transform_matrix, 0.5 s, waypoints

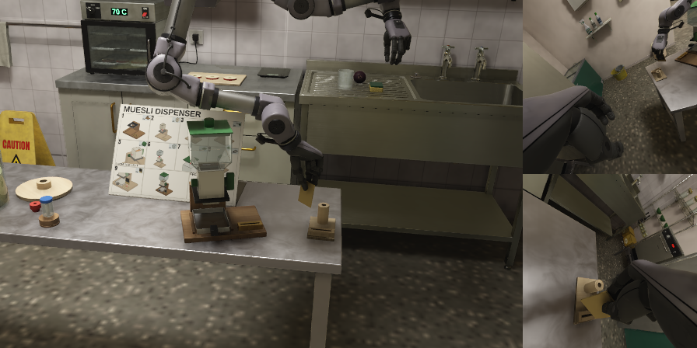R 346 -389 149, 15 -27 -95, 73 67 -8, 0, tips 15 41 124, 21 54 125, 5 53 125, -12 43 56, -28 40 51. L 666 119 420, -1 -2 -100, -20 98 -2, 39, tips 15 -20 124, 23 -74 125, 5 -74 125, -11 -40 66, -27 -38 60. Base. Camera 209 -1749 756, 1 92 -39, 100 1 3
right matrix: -0.663 0.734 0.148 0.346 0.686 0.675 -0.273 -0.389 -0.300 -0.079 -0.951 0.149; gripper: 0.000; thumb: 0.015 0.041 0.124; index: 0.021 0.054 0.125; middle: 0.005 0.053 0.125; ring: -0.012 0.043 0.056; little: -0.028 0.040 0.051
left matrix: -0.979 -0.205 -0.013 0.666 -0.204 0.979 -0.024 0.119 0.018 -0.020 -1.000 0.420; gripper: 0.039; thumb: 0.015 -0.020 0.124; index: 0.023 -0.074 0.125; middle: 0.005 -0.074 0.125; ring: -0.011 -0.040 0.066; little: -0.027 -0.038 0.060
base: 0.000 0.000 0.000

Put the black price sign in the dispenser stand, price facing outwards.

right matrix: -0.202 0.979 -0.036 0.307 0.906 0.173 -0.386 -0.382 -0.371 -0.111 -0.922 0.163; thumb: 0.021 0.074 0.106; index: 0.019 0.035 0.116; middle: 0.005 0.037 0.115
left matrix: -0.979 -0.205 -0.013 0.666 -0.204 0.979 -0.023 0.118 0.017 -0.020 -1.000 0.420; thumb: 0.015 -0.019 0.124
